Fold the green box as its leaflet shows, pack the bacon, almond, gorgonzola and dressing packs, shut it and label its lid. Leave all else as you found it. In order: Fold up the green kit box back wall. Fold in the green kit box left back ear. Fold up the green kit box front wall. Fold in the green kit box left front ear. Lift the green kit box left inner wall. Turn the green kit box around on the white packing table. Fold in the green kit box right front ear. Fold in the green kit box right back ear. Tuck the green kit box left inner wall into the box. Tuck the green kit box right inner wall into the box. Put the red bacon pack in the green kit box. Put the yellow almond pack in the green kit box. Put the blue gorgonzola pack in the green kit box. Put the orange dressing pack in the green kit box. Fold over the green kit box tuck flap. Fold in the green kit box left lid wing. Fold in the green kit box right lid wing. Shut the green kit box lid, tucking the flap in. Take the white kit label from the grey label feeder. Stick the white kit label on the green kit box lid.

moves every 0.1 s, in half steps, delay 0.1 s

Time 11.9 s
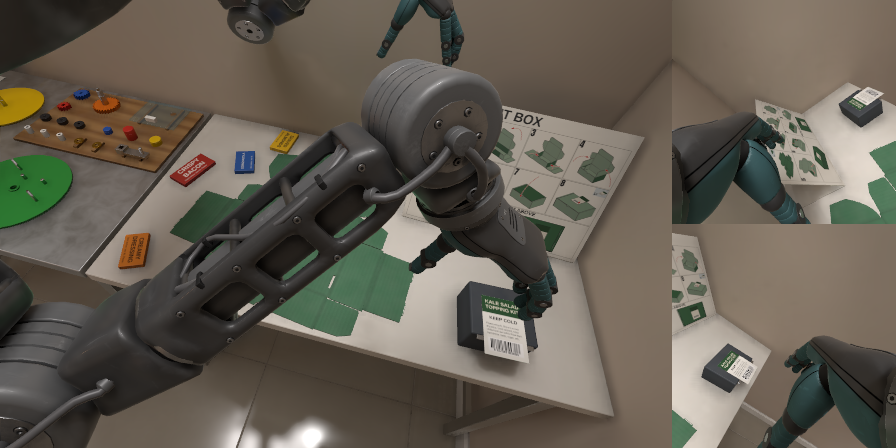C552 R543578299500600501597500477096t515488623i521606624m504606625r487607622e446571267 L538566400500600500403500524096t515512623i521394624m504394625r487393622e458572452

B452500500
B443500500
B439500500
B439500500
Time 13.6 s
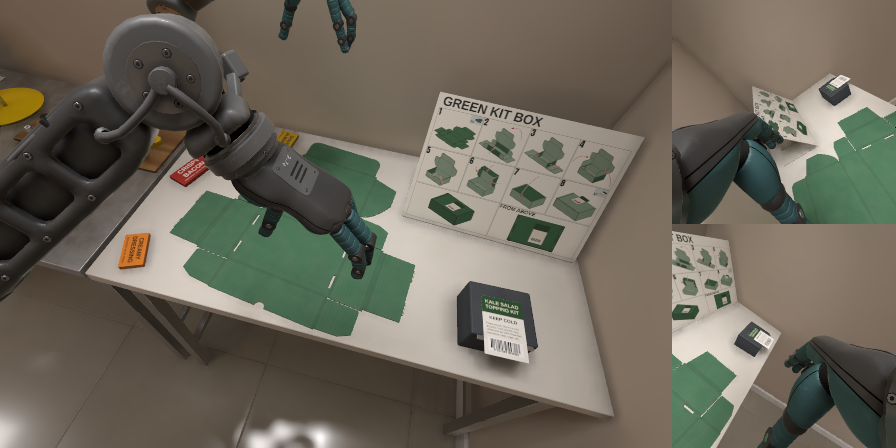C552 R498578310500600501597500477096t515488623i521606624m504606625r487607622e402571277 L493567411500600500403500524096t515512623i521394624m504394625r487393622e414572463

Li495500500m501555473r501552487
Li495500500m502551457r502562458
Lm502528460r502542447
Lm501509478r502515460
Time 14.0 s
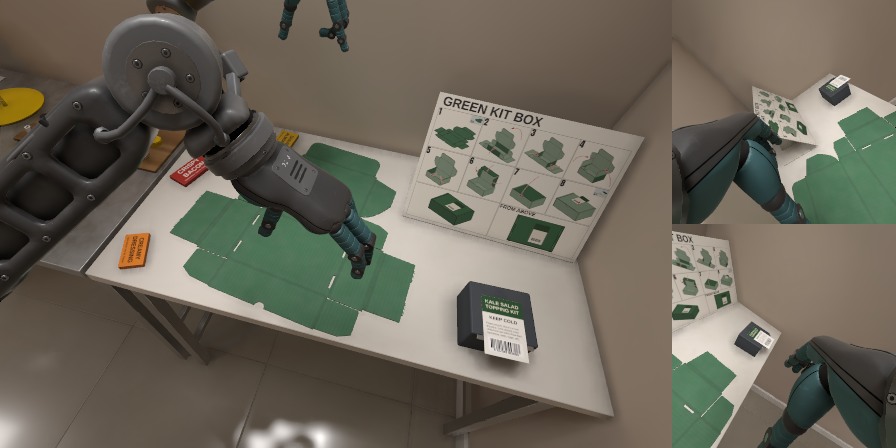C552 R498578310500600501597500477096t515488623i521606624m504606625r487607622e402571277 L493567411500600500403500524075t515512623i516395624m505448600r488445607e414572463

Lm501503492r501502486
Lm500501495r500500494
Lm500500496
Rm500499500
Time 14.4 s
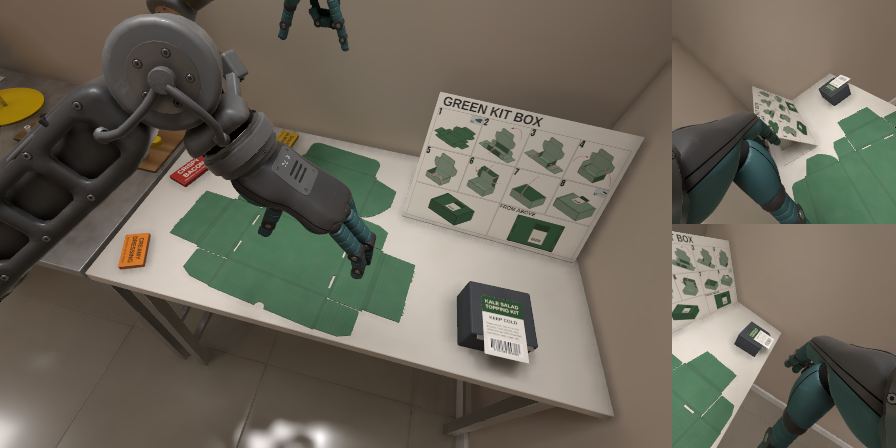C552 R498578310500600501597500477096t515488623i521606624m504606625r487607622e402571277 L493567411500600500403500524071t515512623i515395624m506457577r490460569e414572463

Ri498500500m500485500r500492501
Ri496500500m500453485r500462496
Ri495500500m501445465r502437471
Rm502458453r502446450
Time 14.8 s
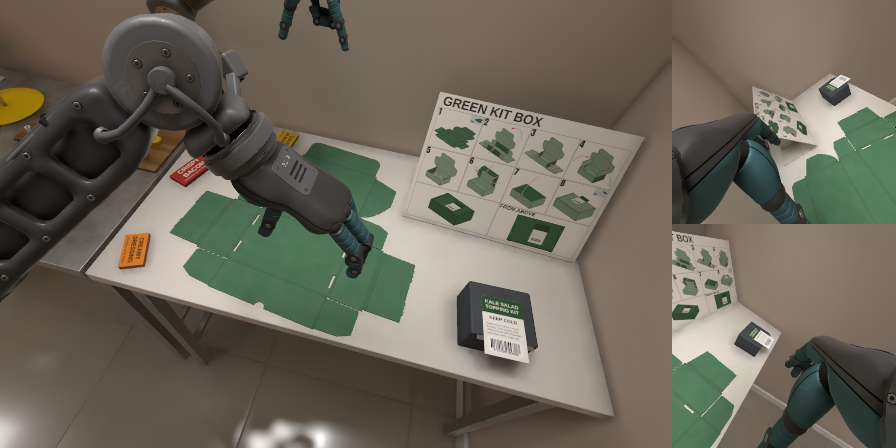C552 R498578310500600501597500477093t515488623i519606624m504586624r487593623e402571277 L493567411500600500403500524072t515512623i515395624m506457575r490460566e414572463

Ri498500500m502482464r503472454
Rr501495472
Rr500500490
Rr500501495
